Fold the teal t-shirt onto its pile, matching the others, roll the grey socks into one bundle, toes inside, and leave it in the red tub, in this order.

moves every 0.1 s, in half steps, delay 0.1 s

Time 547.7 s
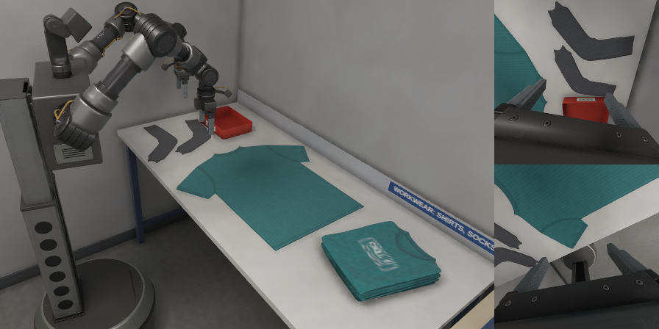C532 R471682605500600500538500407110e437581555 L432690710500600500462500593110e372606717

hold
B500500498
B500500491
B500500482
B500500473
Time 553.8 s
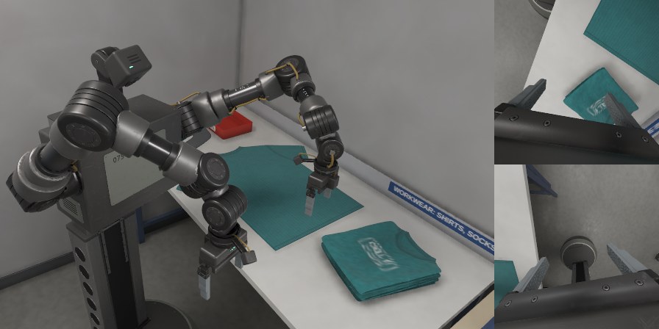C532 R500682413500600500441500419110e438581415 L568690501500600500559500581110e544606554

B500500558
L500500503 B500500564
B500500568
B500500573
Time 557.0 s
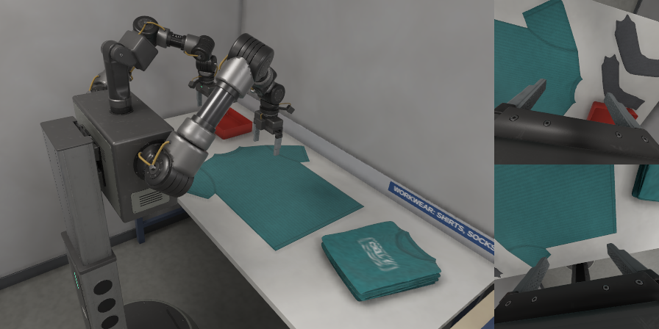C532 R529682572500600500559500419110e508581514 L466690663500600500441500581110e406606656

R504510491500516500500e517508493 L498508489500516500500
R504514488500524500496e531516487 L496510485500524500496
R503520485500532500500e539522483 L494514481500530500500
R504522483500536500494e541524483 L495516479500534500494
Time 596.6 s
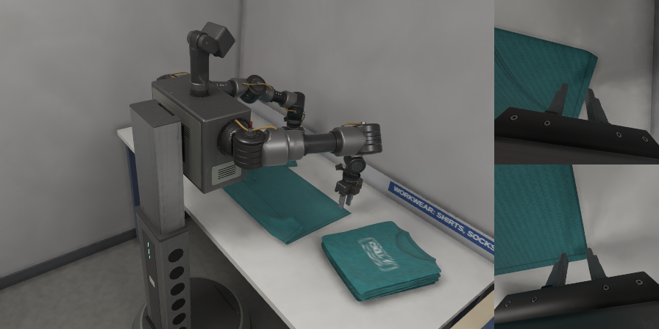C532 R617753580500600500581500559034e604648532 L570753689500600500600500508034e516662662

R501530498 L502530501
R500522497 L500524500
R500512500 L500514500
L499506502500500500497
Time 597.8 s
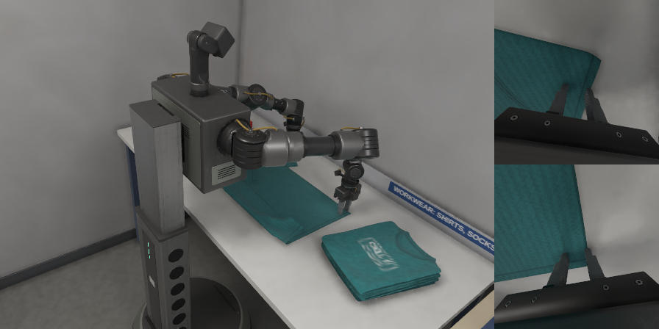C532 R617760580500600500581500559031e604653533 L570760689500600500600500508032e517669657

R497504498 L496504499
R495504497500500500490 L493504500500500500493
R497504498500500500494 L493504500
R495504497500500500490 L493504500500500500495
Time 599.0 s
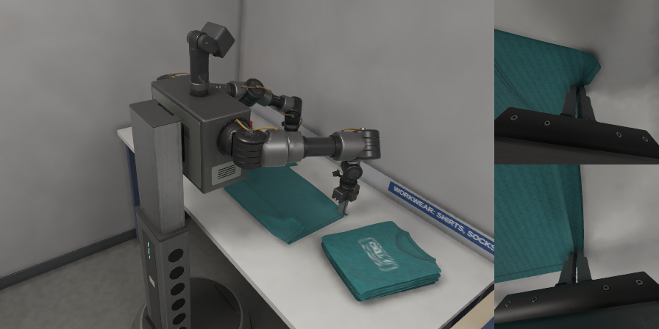C532 R615760578500600500581500559005e605652531 L567760689501600500600499508006e514666663

hold
R498500499500500500500 L496498499
R497496498501500498500 L494488498
R497488498502500497500 L494472498500498500500
R495478497503500495500 L493456493501496498495
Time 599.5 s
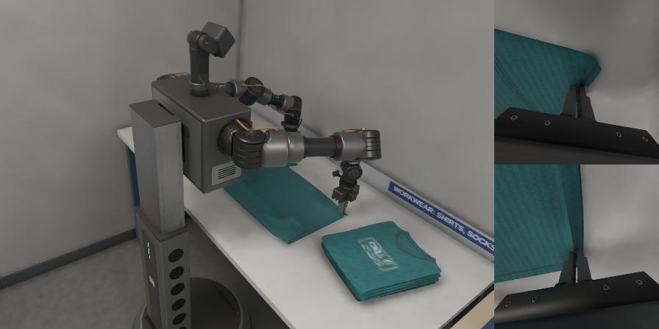C532 R615760578501600500581499559005e605652530 L567759689500600500600500508005e513664665

R492472494505500493495 L486444488502494497500
R490470493506500492500 L483440486502494497500
R490472493506500492500e506490470 L480440486502492497500e465442546
R490474493507500493500e504494466 L477444484502490497500e466444542
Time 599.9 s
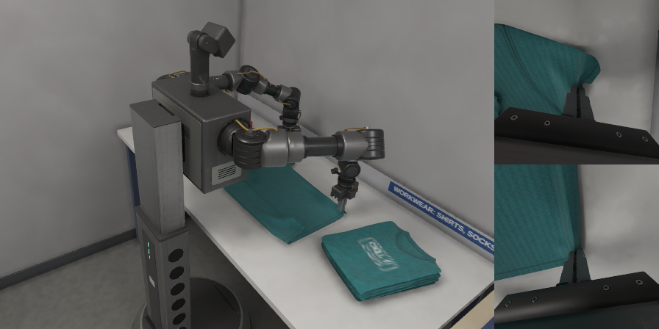C532 R613755577505600504581494559003e606648526 L565748687502600502599498511003e507654675

R490478490507500493500 L474448482501488496500
R489480492506500492500 L473452479501486496500
R484482491505500493500 L468458475501484496500
R484482491505500493500 L462460474501482496500
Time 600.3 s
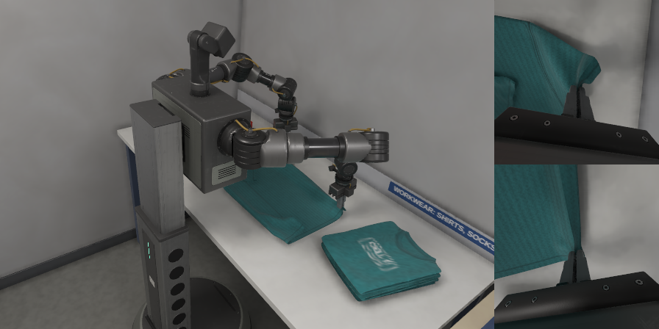C532 R611750576511599508580486558003e607647519 L560737683505600504598494519003e500644683

R485484490506500492500 L457460470501480496500
R484486489506500492500 L455464466501478496500
R483490486506500492500 L455470466501478496500
R483492486506500492500 L455478466501478496500
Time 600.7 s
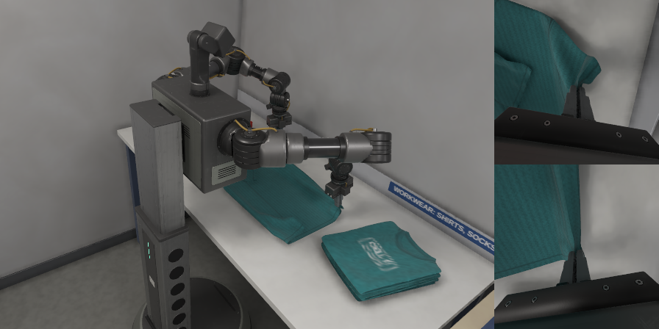C532 R608746574516598512579480558003e607645515 L551729677509599506594490533003e491639690

R480496486506500492500 L454486465502478494500e475482514
R479496485506500492500 L452488464502480494500e479470510
R477498484507500490500 L450490463499480494500e479474510
R477498484507500490500 L449492462499478494500e481486509
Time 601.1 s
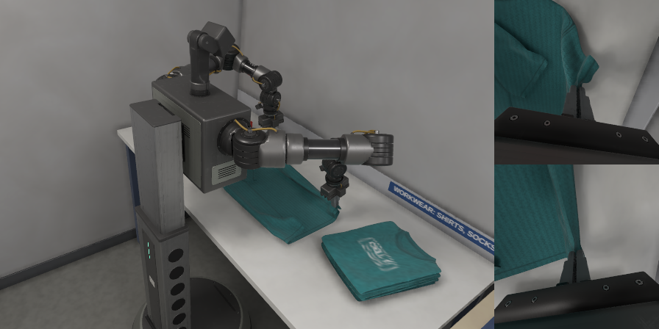C532 R604745571522596516578473557003e607645511 L542725670512599509587485547003e486635693

R477498484506500492500 L449494462500478493500
R480500483506500492500 L449498464500478493500e492482501
R480502483506500492500 L451504466499478494500e502480494
R481504485506500492500 L452510464499480494500e509490491
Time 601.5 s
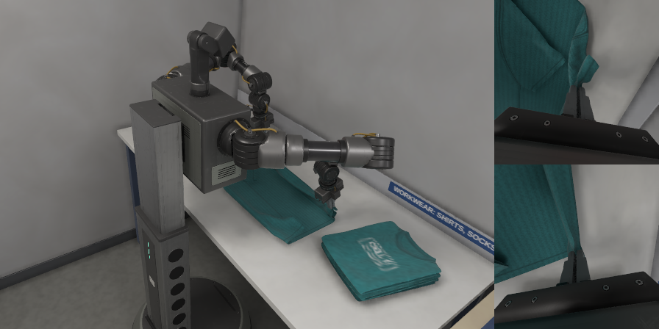C532 R599745567528594520576465555003e607646508 L531724662516598511578481560003e482632695

R482506487506500492500 L454518465499480494500e513508492
R482510487506500492500 L452526467500478493500e517518493
R484510489506498492500 L456534469500480493500e524526490
R484512489506500492500 L457538467499480494500
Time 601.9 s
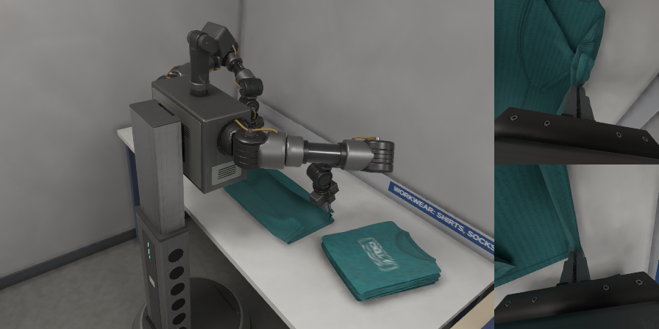C532 R595746564534591524573459554003e607649507 L521728655519597514567477571003e485632693

R485512490506500492500 L460536470497480493500
R487512491506500492500e498534489 L463538472497482493500e536522474
R489512492506500492500e498540482 L464540475499482494500e545516463
R490514490506500492500e497540481 L466542476499482494500e546530462
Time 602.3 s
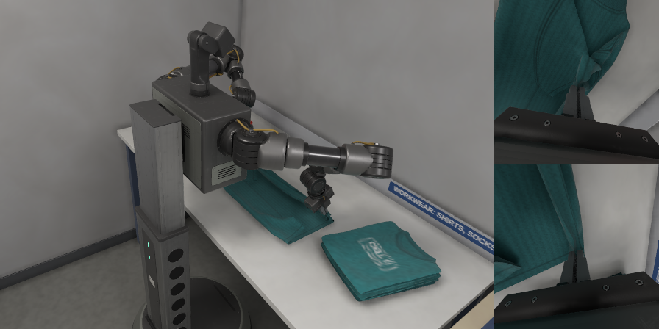C532 R592748562539588528571452552003e607654506 L513736648522596515555475579003e491638690

R491516491506500492500e497538483 L468548475499482494500e542548468
R492516494506500492500e495534482 L471550479497484493500
R492516494506500492500e496532478 L474548484499486494500
R493514495505500493500e496528475 L478544487499488494500
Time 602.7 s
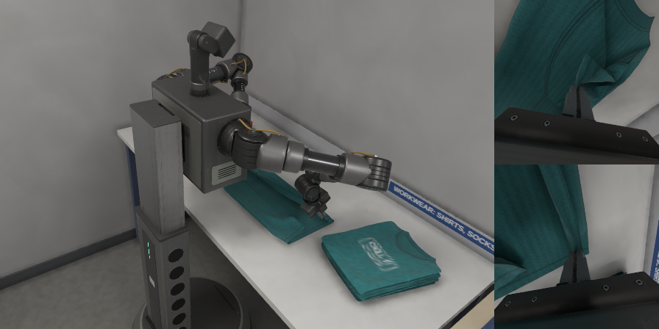C532 R591752561543584531568446550003e606662503 L506745644524596517544474586003e500647683

R495508497503500495500e496522478 L485532490500490497500
R500504497e497514483 L492520494
Re500506490 L497510498500498500500
hold
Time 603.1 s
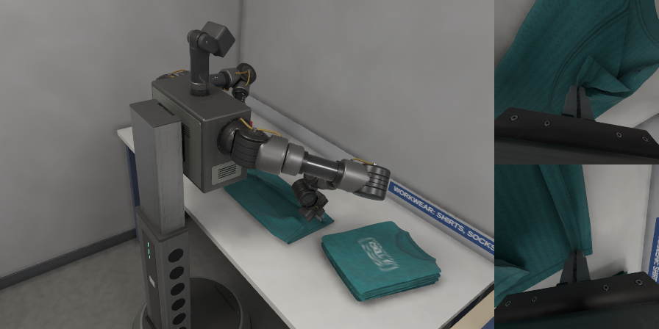C532 R590754560546582533566443549003e605666499 L503752641525595518538473589003e504655679

hold
hold
hold
hold
hold
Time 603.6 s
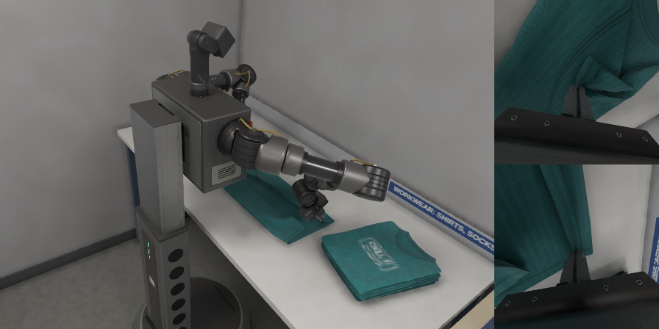C532 R590754560546582533566443549003e605666498 L503753641525595518537473589003e504656679

R497500500 L498500499498496499500
R496502499 L498502496498494499500
R495504497 L494504491498492499500
R495506494 L492506487497488498500
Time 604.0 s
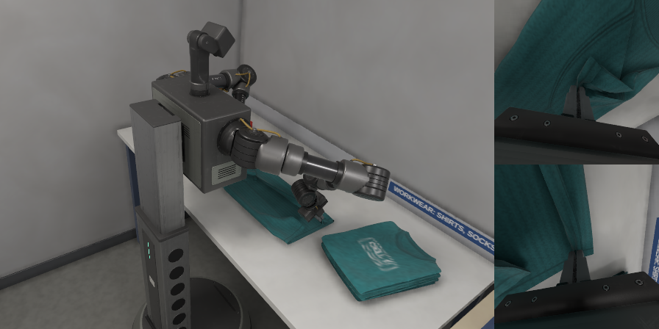C532 R589754560546582533566443549003e605667499 L502753641525595518535474590003e504656678

R493506493 L491506484496486499500e519504479
R492506494 L493506485496486499500e522498476
R494504498 L495506489496490499500e523484474
R496502499 L496504495498494499500e523482474
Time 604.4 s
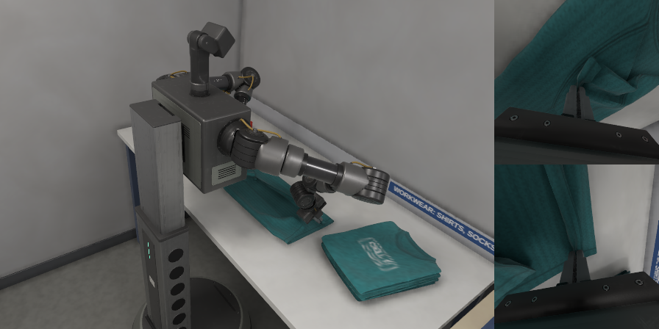C532 R588755558546582533566443549003e604668498 L501755638524596517526476594003e508657673

Le514486483
Re499504487
Re500504490
Re502502494
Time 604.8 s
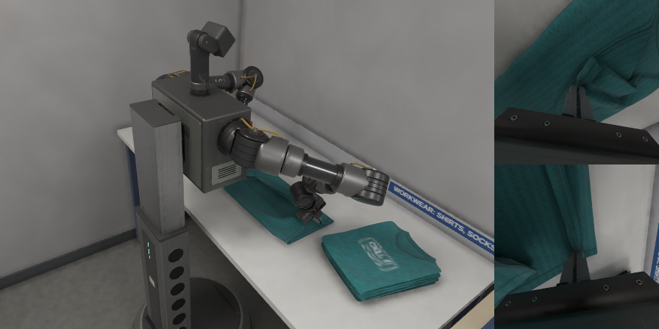C532 R588756558546582533566443549003e604669497 L500755637524596518525477594003e511654670

Re503500500
Re503500500
Re503500500
Re503500500
L500500500499500502509
R500500500498500503500 L500500500498502503500
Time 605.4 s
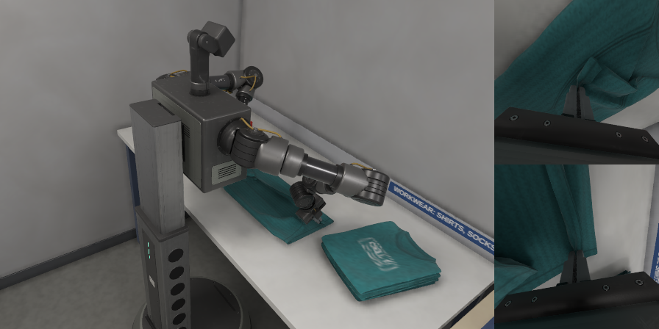C532 R588756558546582533566443549003e604669497 L500755638524596518525477594003e511654670

R500502500495500507510 L500502500497506505510
R499502502492500511507 L498502499497510508505e470508540
R500502500489500516515 L497502500495512511504
R498504499486500520500 L498504499494514513500
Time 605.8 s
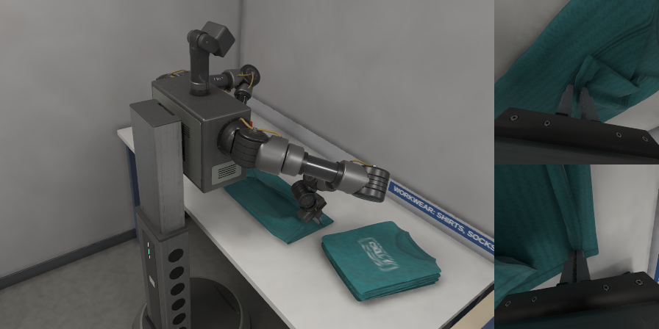C532 R587756558542585531569447550005e605666500 L500755637521597515529479593014e507655675

R498504496483500520516 L497504498492516514516e457506543
R495502497483500520500 L498502496492518514500
R492502494484500523500 L493502493494518513500
R484502489482500526500 L488502482494516513500
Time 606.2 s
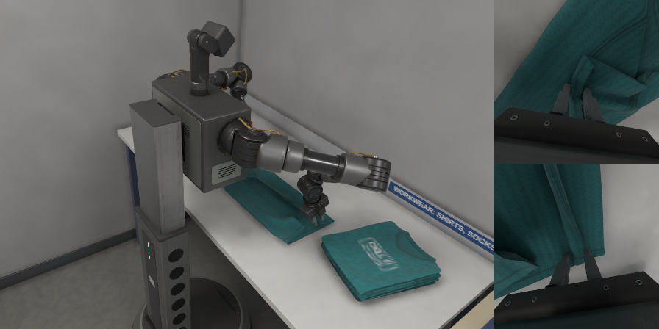C532 R587757558530593522575463555026e606661504 L500756637512599509541487590025e499655684

R477504481479500527500 L482502473494516513500
R473502479482500526500 L480500466494516513500
R475502480484500523500 L480500469492516511500
R479498485489500516500 L483500479493516510500
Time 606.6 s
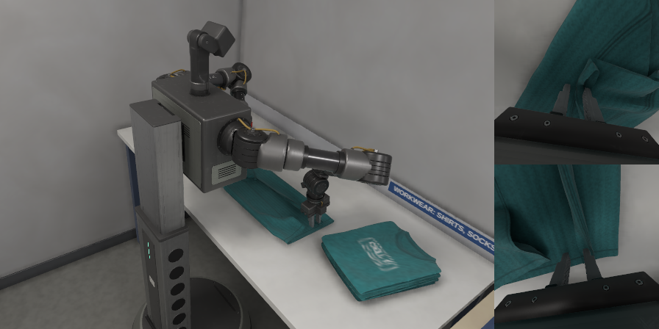C532 R583757555512599509580485559026e607658506 L497756632504600503553495585025e499656683

R484490491489500512500 L488492486493516510500
R492478494491500509500 L490480493493516510500
R495468497495500507500e502468504 L494470498493516507500
R497464498 L494466501494514505500
